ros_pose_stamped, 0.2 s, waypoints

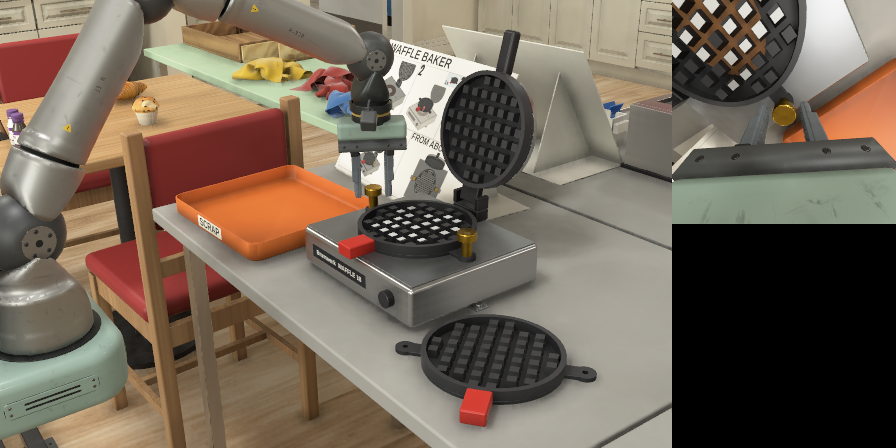R 590 -74 111, 0 0 -100, -84 54 0, 39. Camera -157 -1135 607, 49 78 -40, 83 -55 -4
pose: {position: {x: 0.5898, y: -0.0742, z: 0.1111}, orientation: {x: -0.480, y: 0.878, z: 0.000, w: 0.001}}
gripper: {position: 0.0394}

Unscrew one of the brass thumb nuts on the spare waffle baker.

pose: {position: {x: 0.5897, y: -0.0743, z: 0.1103}, orientation: {x: -0.462, y: 0.887, z: 0.000, w: 0.001}}
